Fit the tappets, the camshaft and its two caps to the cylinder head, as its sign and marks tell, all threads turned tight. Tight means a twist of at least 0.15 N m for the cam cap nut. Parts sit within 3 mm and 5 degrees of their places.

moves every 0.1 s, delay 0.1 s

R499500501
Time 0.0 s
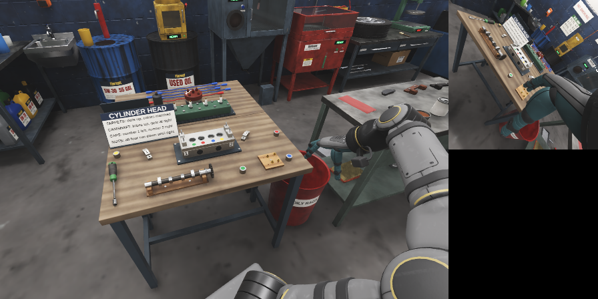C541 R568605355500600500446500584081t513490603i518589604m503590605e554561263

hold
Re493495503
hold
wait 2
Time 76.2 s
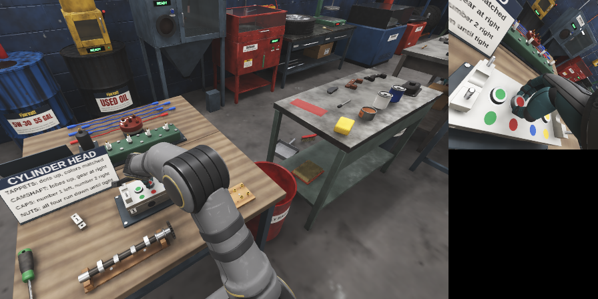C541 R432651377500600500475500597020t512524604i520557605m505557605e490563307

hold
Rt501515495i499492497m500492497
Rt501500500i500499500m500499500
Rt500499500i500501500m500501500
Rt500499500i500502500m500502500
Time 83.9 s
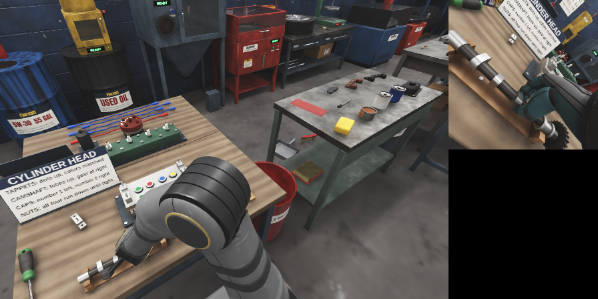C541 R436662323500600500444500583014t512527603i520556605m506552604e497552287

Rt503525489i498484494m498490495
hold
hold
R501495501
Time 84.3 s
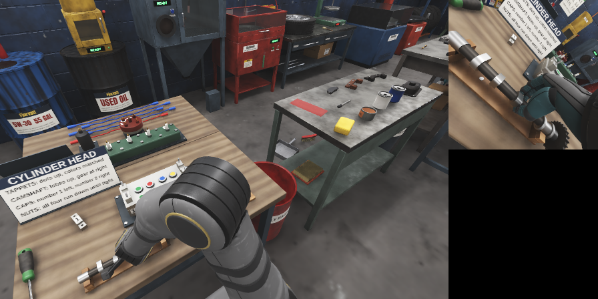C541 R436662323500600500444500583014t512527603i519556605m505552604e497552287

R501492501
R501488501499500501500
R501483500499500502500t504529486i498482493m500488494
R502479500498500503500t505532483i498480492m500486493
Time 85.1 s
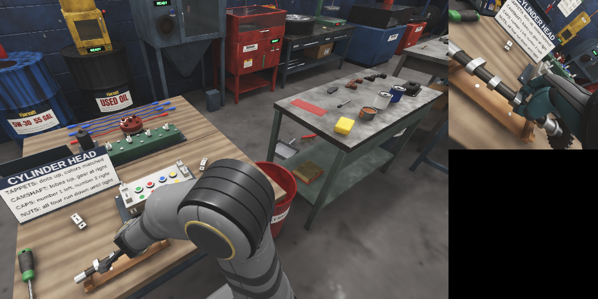C541 R436653323496600498444500583013t512527604i520555605m509551604e503549283

R501485501499500502500t506536480i496479492m495483492
R501489501499500502500t507533483i494482493m496485492
Rt508528488i495485495m496487494
Rt509524490i496487495m497489495
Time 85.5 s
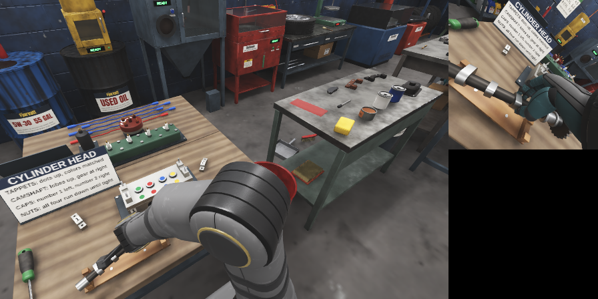C541 R436649323494600496444500583013t508527603i521554606m506552605e507548281

Rt509522492m500490496
Rt506521492i498487495m501492497
Rt504521492m500493497
hold
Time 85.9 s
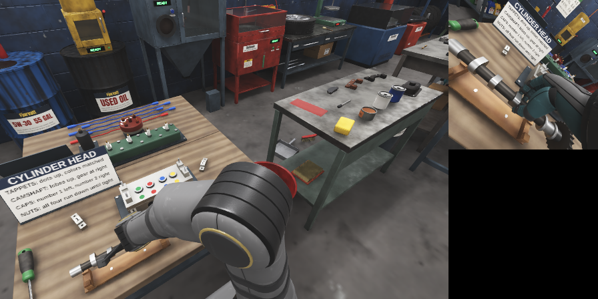C541 R436649323494600496444500583015t513526604i521555606m505551605e507548281

Rt503523491i497486495m500492496
Rt504525490i497485495m500491496
Rt505526489i497484494m500490495
R501499500
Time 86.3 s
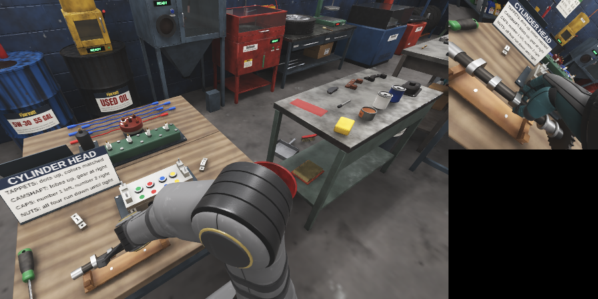C541 R436649323494600496444500583014t512526604i520555606m506551605e507548281

R501500500m499490495
hold
R501499500
hold
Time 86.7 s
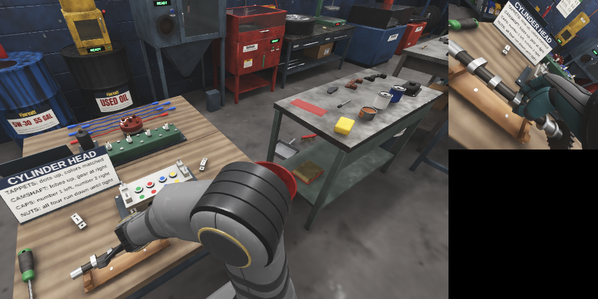C541 R436650323494600496444500583014t512526604i520555606m505551605e507548281

hold
hold
R501492500
R501487501
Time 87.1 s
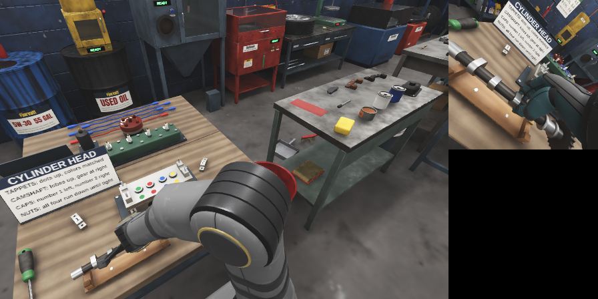C541 R436650323494600496444500583014t512526604i520555606m505551605e507548281

R501479501499500501500
R503475504
R506472510
R510472518499500501500
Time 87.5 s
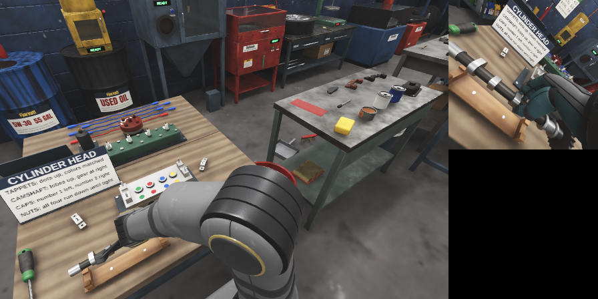C541 R436644323494600496444500583014t512526604i520555606m505551605e510548279

R514473528
R517475536
R521476543
R523476549
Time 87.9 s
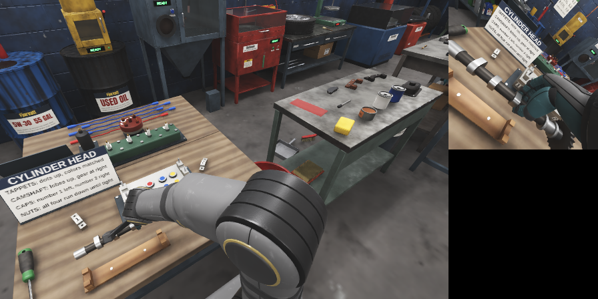C541 R440637332493600495444500583014t513526604i520555606m505551605e514547277

R525476553
R526476555
R525476557
R522477559
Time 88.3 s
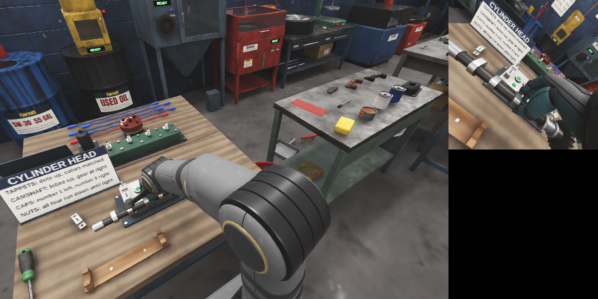C541 R447631348493600494444501583014t513526604i520555606m505551605e515547278

R514480561
R506484562
R496489560
R490494556
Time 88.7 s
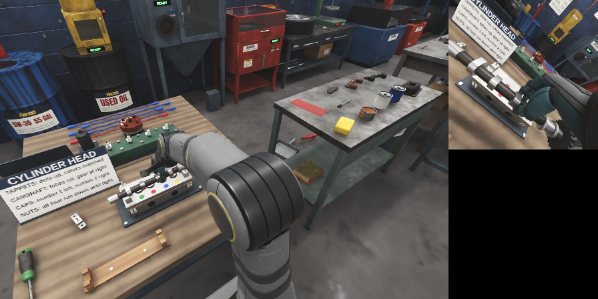C541 R451626366493600494444501583014t512526604i520555606m505551605e510548285

R486500550
R485506543
R488513532
R491518522
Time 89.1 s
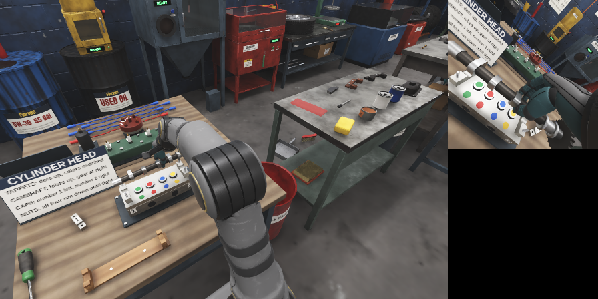C541 R447627381493600494444501583014t512526604i520555606m505551605e503553297

R495520513
R498519507
R499516503
R500511501
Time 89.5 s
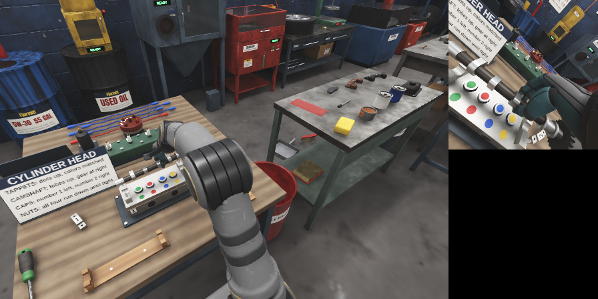C541 R445634386493600495444500583014t512526604i520555606m505551605e500558303

R500506500
hold
hold
hold
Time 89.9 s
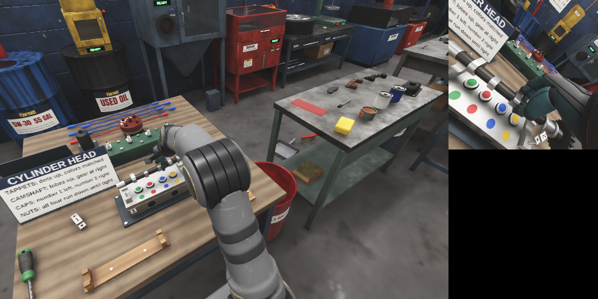C541 R445637386493600495444500583014t512526604i520555606m505551605e499559305

hold
hold
hold
R501494499
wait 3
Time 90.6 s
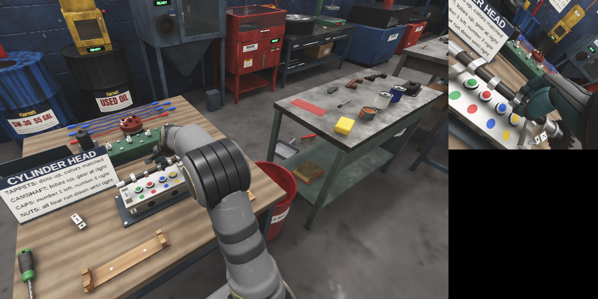C541 R445637386493600495444500583014t512526604i520555606m505551605e499558305

hold
R501501500502500504500
R502506500505500507500
R503510500507501510500
R503513500508501510500
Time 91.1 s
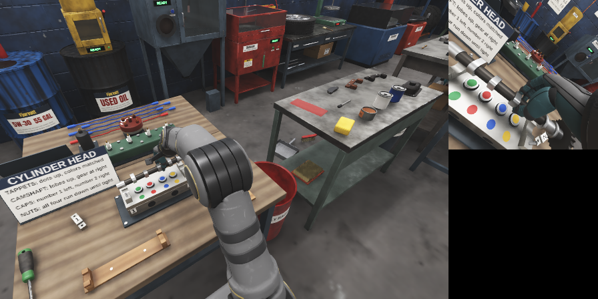C541 R445638386490599496444497583014t512526604i520555606m505551605e500558305

R503515500507501510500t503526489
R503513500507501510500
R503511500505501507500
R502509500
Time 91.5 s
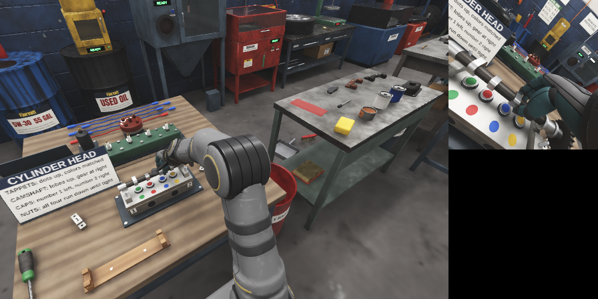C541 R445643386480598504446485583014t512526604i520555606m505551605e508559310

R501508499502500500500
R500509499502500498500
R500506499502500498500
hold
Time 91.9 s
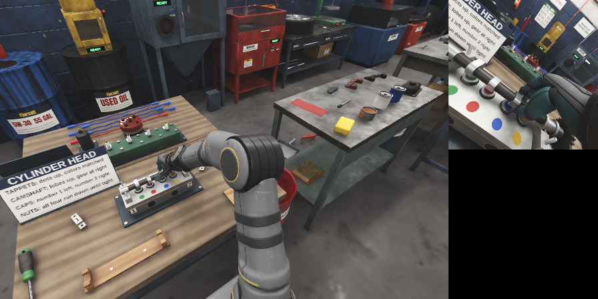C541 R445647386477597508447481582014t511526604i520555606m505551604e513561314

Rt505527488m499491496
hold
hold
R501500500t503521492i498488496m500493497
Rt501507498i500496499m500498499
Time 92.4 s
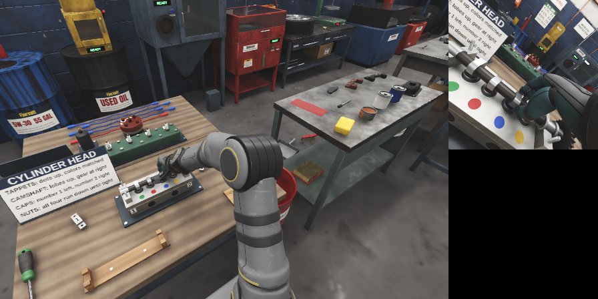C541 R445648386479597509447481582014t512526604i520555606m505550604e513562314

Rt500499500i500501500m500501500
Rt500499500i500501500m500501500
Rt500498500i500502500m500502500
Rt500498500i500502500m500502500
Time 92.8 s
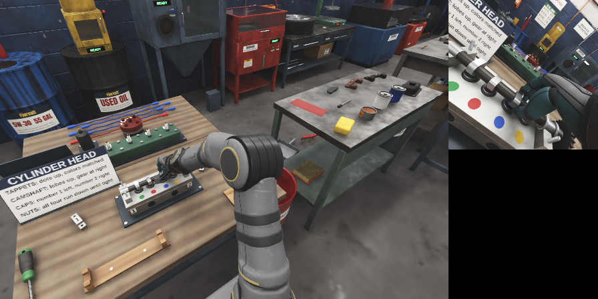C541 R445648386478597509447480582018t512524604i520556606m505552605e513562315

Rt500494500i500505500m500506500
Rt501490500i500508500m500510501
R500500500t501493500i500505499m500509500
hold
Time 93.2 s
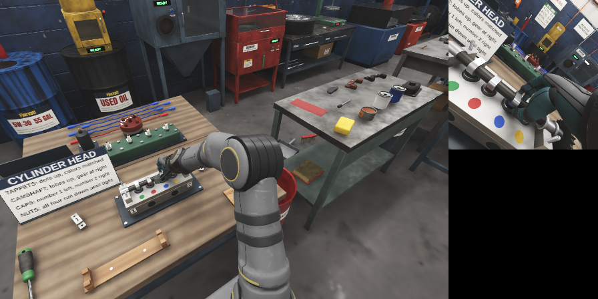C541 R445648386478597509447481582028t512519604i520561606m505558605e513562315

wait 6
R500500500
R500501501
hold
hold
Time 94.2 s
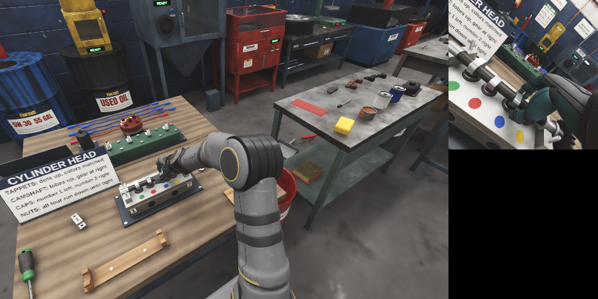C541 R445648386478597509447481582036t512515604i520563605m505563605e513562315

R500500500
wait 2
R500485500t500494500i500506500m500506500
R498471500t500489500i500512500m500512500
R490457495500499499500t500484500i500516500m500516500
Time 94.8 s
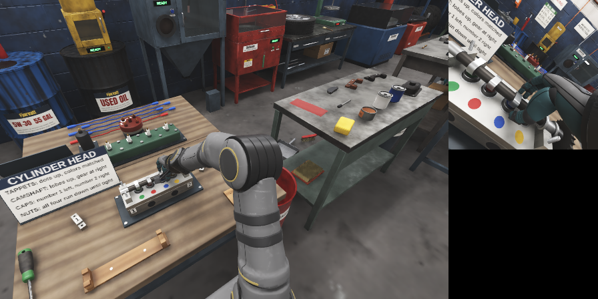C541 R445647386479597509446481582041t512512604i520566605m505566605e512562314

R479452489500498498500t500482499i500518500m500518500
R464461481499496497500t500484498i500514499m500516500
R451474475499494496500t500489499
R442487471498493495500i499504499
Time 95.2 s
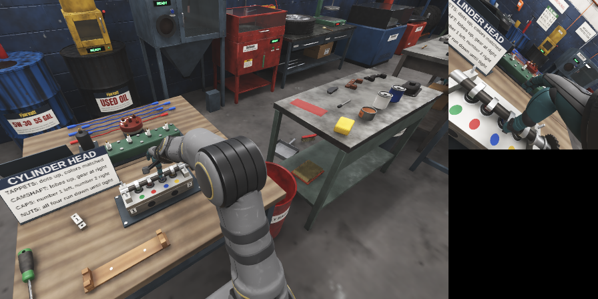C541 R438635383480598508444482581081t512493603i520587605m505587605e504556304

R438494468498492494500
R436497467498492494500i500501500
R435499466499492494500
R435500466499492494500
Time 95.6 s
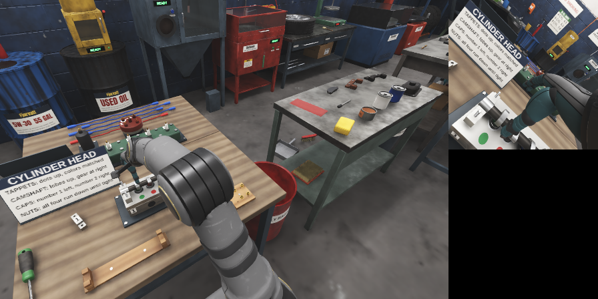C541 R420633373486599504437488576081t512489603i520590604m505589605e492558298

R436502467499492494500
R437508467498493494500
R440516468498493495500
R443527470499493495500
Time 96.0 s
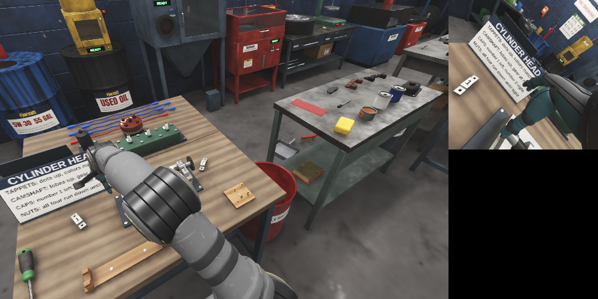C541 R400634363492600502430493571081t512489603i520589604m505589605e480564294

R447536472499493496500
R451542475500494496500
R456543477499494496500
R464538480500495497500
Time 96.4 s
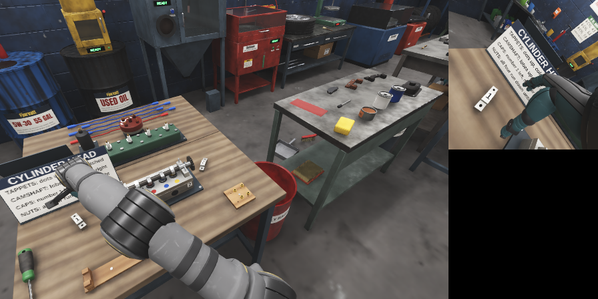C541 R384644354497600500425498566081t512489603i520589604m505590605e469575294

R472532485
R482526490500498499500
R490520495
R496513498
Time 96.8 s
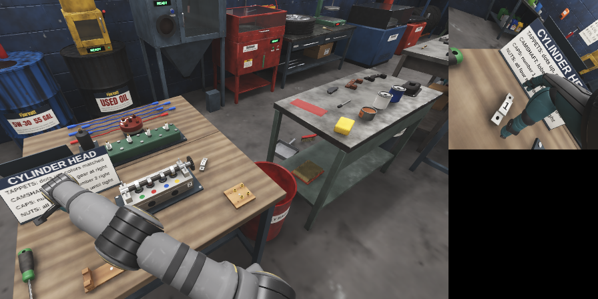C541 R375655349500600500423500563081t512489603i520589604m505590605e462587294

hold
hold
hold
hold
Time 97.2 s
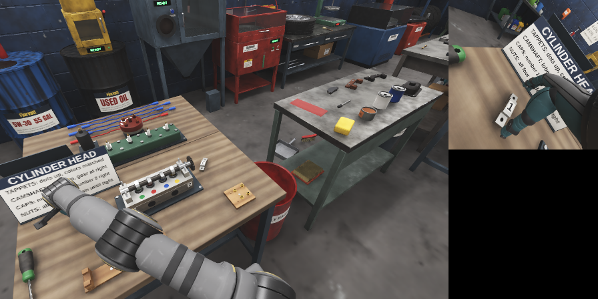C541 R375657348500600500422500563081t512489603i520589604m505590605e461590294

hold
hold
R501499501
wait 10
R501508502500498500500
R502517503500497500500
R502525503
R501527502
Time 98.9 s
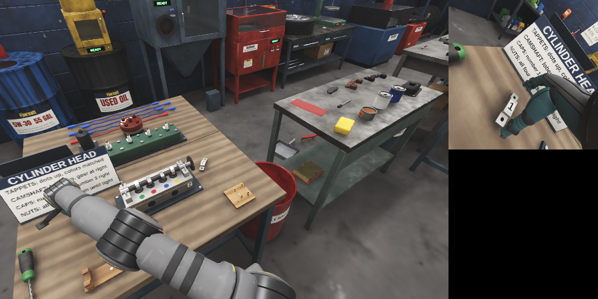C541 R375659349500600500422500562081t512489603i520589604m505590605e461591295

R501523502
R501518501
R501511501
hold
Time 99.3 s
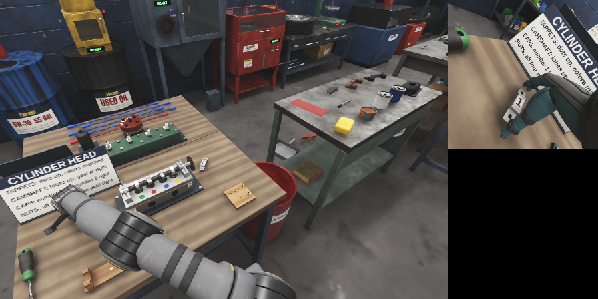C541 R375667349500600500421500561081t512489603i520589604m505590605e460594296

hold
hold
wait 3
Rt500503501i500498501m500499500
Rt500510501i500492501m500493500
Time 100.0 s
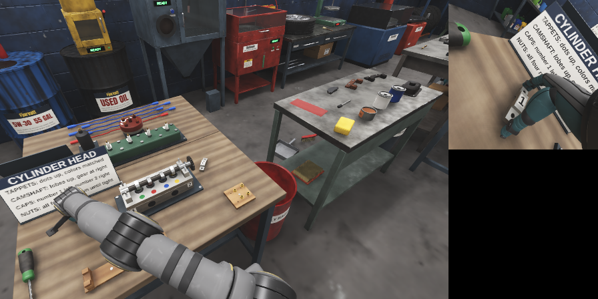C541 R375668349500600500421500561081t512489603i520589604m505589605e460595296

Ri500493501m500488500
Ri500495500m500494500
Rt500500501i500501500m500499500
Rt500515501i499493501m500494500
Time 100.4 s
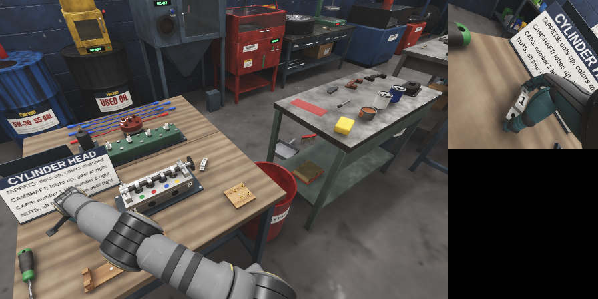C541 R375668349500600500421500561074t513496604i520583605m505582605e460595296

Rt501530500i499486502m500487500
Rt502539496i499481501m500482499
Rm500481499
R501493500i499481501
R501483500
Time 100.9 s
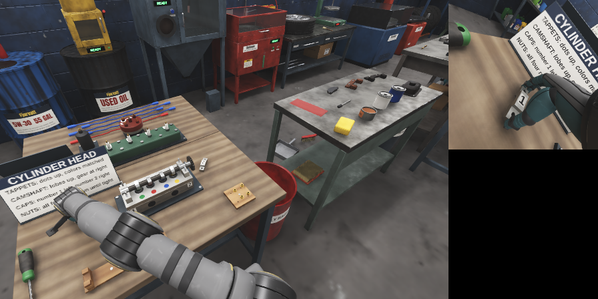C541 R375668349500600500421500561070t513500605i520582605m505582605e460595296

R504470502
R511458504500501500500
R522450509500504500500
R533446514500507500500
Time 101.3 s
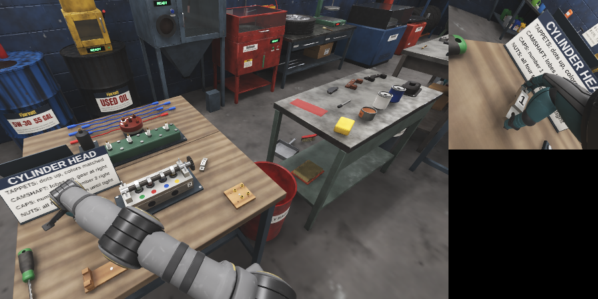C541 R376659350500600500421500561070t513500605i520582605m505582605e462591296

R543446517500510500500
R549446519499511500500
R553450521499512500500
R557455523500513500500
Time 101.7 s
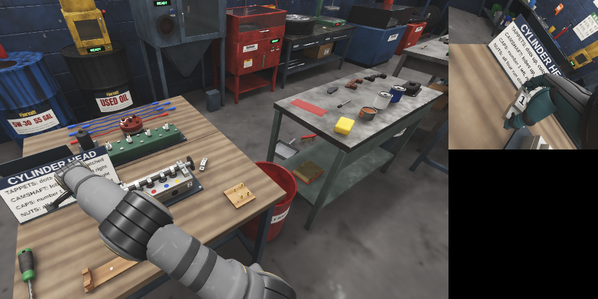C541 R388643355500600500427500569070t513500605i520582605m505582605e468576293

R560466524500514500500
R561479524500515500500
R554491521500513499500
R543500517500510499500
